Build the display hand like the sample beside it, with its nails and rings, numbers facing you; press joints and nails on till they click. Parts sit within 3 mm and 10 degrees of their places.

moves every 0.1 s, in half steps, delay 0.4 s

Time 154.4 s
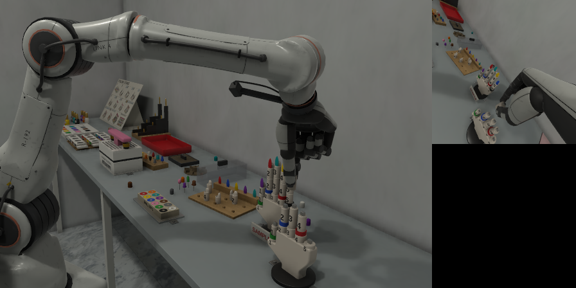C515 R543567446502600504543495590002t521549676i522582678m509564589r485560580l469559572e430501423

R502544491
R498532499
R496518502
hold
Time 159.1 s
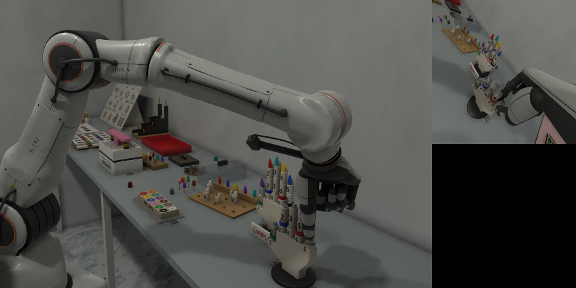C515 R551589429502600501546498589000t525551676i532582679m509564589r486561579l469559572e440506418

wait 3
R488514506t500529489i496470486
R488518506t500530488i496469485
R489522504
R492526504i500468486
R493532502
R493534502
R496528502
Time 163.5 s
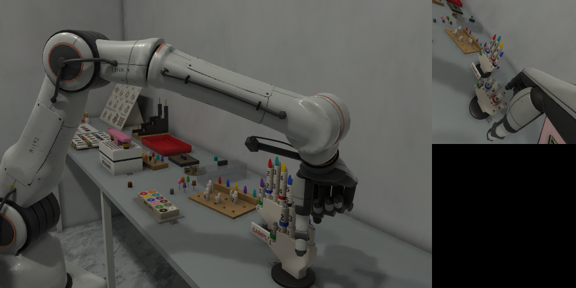C515 R549590430501600501545498589091t522490677i521642678m508562605r486557593l469555584e440506418

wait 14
R497482500
R499464502t500508502i500498501
R501446506t500514501i500493500
R505440514500502500500t500516501i500490500
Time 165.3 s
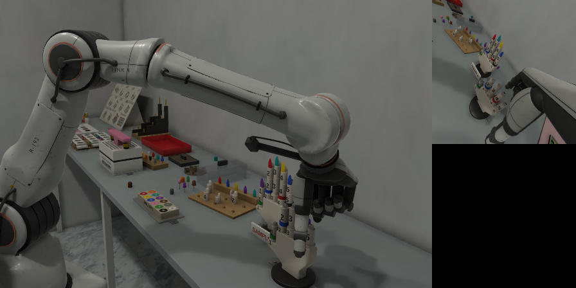C515 R549590430501600501545498589097t521484675i522644678m508562606r486557594l470556585e440506418

R515444529500508500500t500512500i500490500
R526456548502514501500t500511500i500489500
R536464571503522500500t500513500i500488500
R544468590503530500500t500512500i500490500
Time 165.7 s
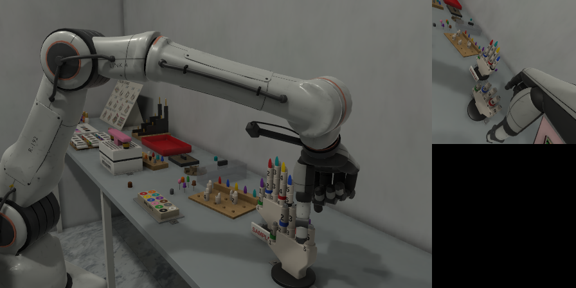C515 R550582431501600501545498589083t522495677i522638679m508562606r486557594l470556585e439505419

R546464607504538498500t500511500i500489500
R544464613502544497500t500509497i500489495
R536462614504546495500t500509491i500489490
R530464609506546495500t500510484i501489481
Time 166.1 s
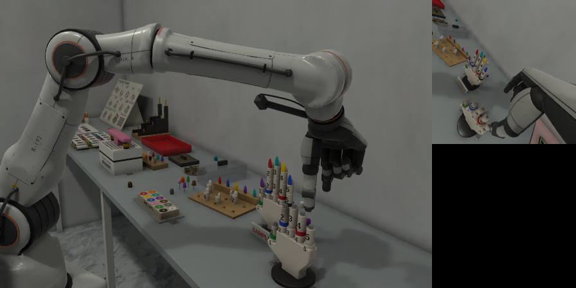C515 R557573443500600502557498582060t522511677i522623678m508562606r486557594l470556585e439505422

R524470607506544495500i502489483
R518476607504544495500t501503491i502490490
R513488604502544497500t502506493i501492497
R507502602505544496500t502511495i500496500
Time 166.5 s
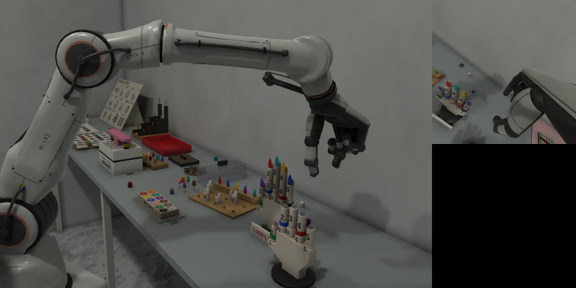C515 R566565467500600505581497559039t522525670i522608670m508562606r486557594l470556585e440505430

R503514604505544496500t500503499i500497499r500500499
R498526604502542497500t500510497i502488495m501500497r500500497l500500497
R492540608502542497500t500498499i500498500m501500500r500499500l500500501
R488558604504540498500t501500499m500500501r500500501l500500501
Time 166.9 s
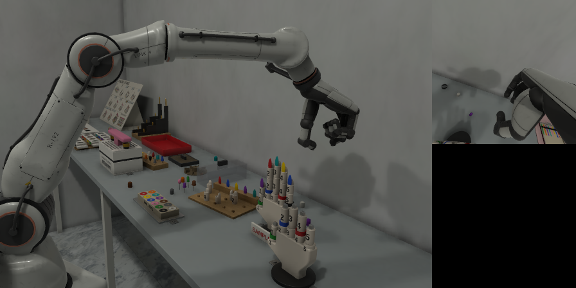C515 R570562490503600507596495528024t523533657i524595656m508562605r486557594l470556585e440506439

R484574599504536498500t501500500
R483590591501532498500
R480598581501528498500t500502500
R478602574503524500500
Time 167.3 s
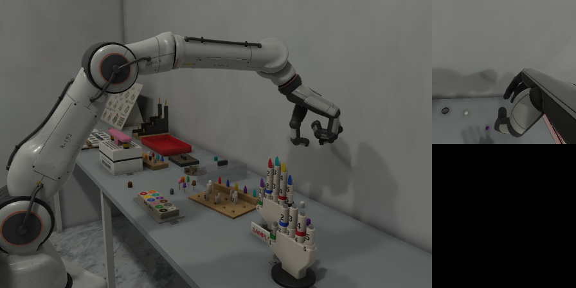C515 R570569513506599509600494496015t523539654i525590655m509562604r486557593l470555584e443511450

R478602571503522500500
R480590563503518500500
R482574552503514500500
R487554533500508500500
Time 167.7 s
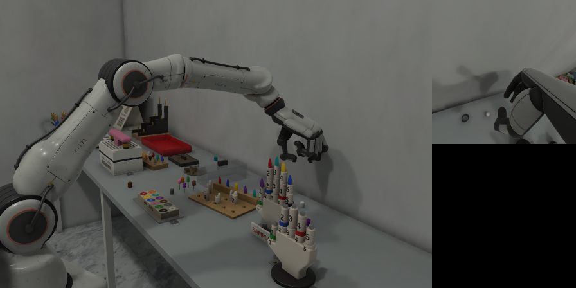C515 R567589532509599509596494472016t524540654i524593656m509562605r486557594l470555585e447520464

R493538515500502500500
R498518503
hold
hold
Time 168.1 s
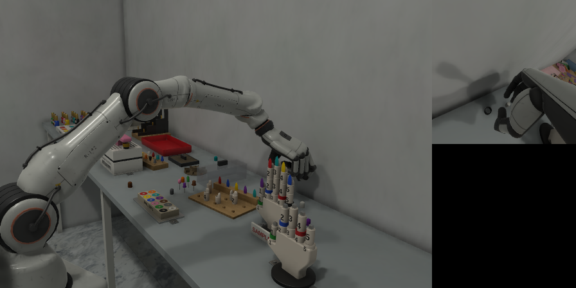C515 R563608545510599509591495460016t524540655i524593656m509562605r486557594l470555585e451531476

hold
hold
R500498497
R498498496
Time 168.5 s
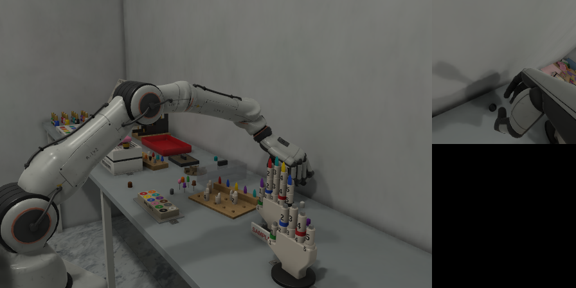C515 R563612547510599509591494460016t524540655i524593656m509562605r486557594l470555585e451533478

R498498496
hold
hold
R502508507
R506520515
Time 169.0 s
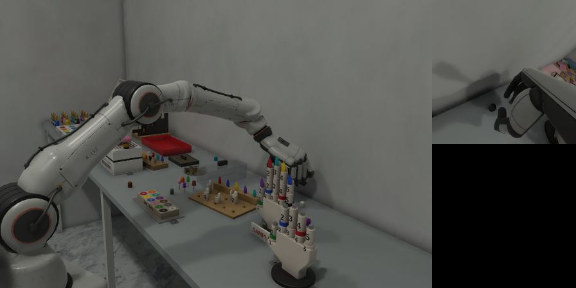C515 R563612546510599509591495460015t524540655i524593656m509562605r486557594l470555585e451533478

R507526518
R507524513500502500500
R502522507
R499526502
R498526499
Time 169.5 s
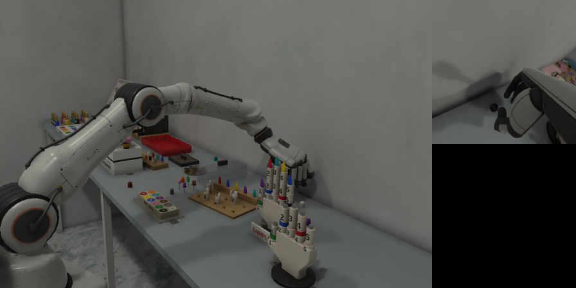C515 R563614548510599509591495460015t524540655i524593656m509562605r486557594l470555585e452536479

R498526499t500502500i500497500
R498518499t500504500i500495500
R498508499t500504500
Rt500503500i501495500
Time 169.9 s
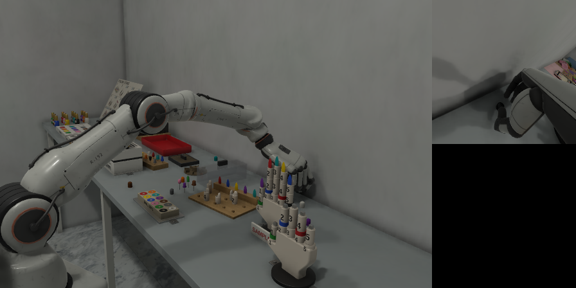C515 R564620550510599509591495459015t524540655i524593656m509562605r486557594l470555585e454540481

Rt500502500i501495500
Rt500502500i501495500
Rt500499499i500499499
Rt500501499i500498498m500500496r500500496l501501497
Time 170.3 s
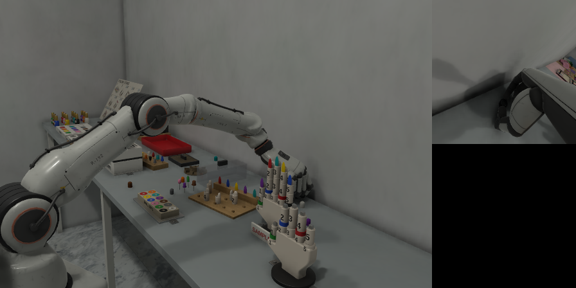C515 R564624550510599509591495459010t524543655i525589657m509562605r486557594l470555585e454541482

hold
Rt500504499i500497499m500500495r500500496l501501496
Rm500500495r500500496l500500496
Rt501503499r500500496
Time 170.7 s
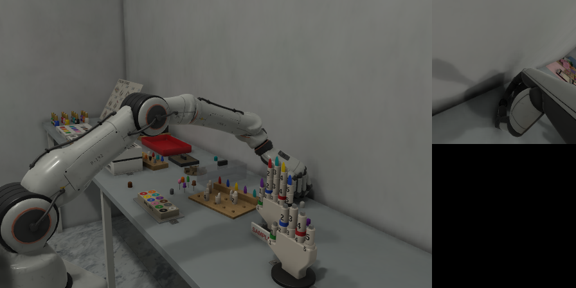C515 R564624550510599509591495459008t524544655i525586657m509562605r486557594l470555585e454541482

Rm500500496r500501496l500501497
Rm500501497l500501497
R498496499r499502498
R498494499
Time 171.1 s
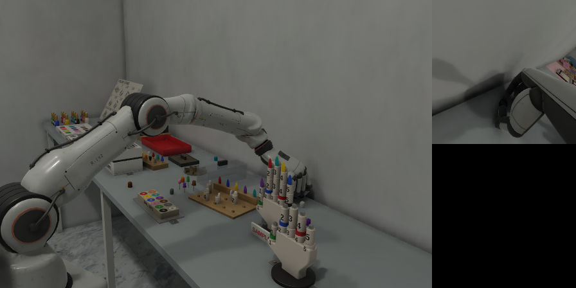C515 R564624550510599509591495459008t524545654i525586656m509562599r486557589l470557580e454541482

R498490499
R500486500
R501476498
R501468496
